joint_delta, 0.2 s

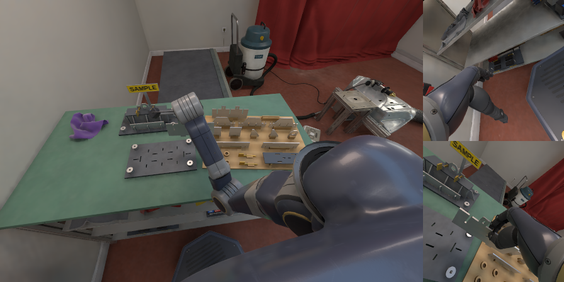R joints -19 32 6 105 -27 -99 22, 529 -165 1043, 8 -4 -100, 92 -39 9, 0, tips 16 43 122, 23 56 125, 7 56 124, -10 42 56, -22 42 51. L joints -26 -31 8 37 17 30 4, 92 271 522, 0 0 -100, -100 0 0, 96, tips 15 12 123, 21 -106 124, 4 -106 125, -13 -107 122, -28 -104 102. Torso joints 651. Base. Head -28 52. Camera 98 -35 1505, 54 -29 -79, -47 -88 0

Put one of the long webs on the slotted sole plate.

R445525471461470486562500t502517492i498490496m499492496r500500500l500500500 L500500500499500501501500 B500500500 E501500
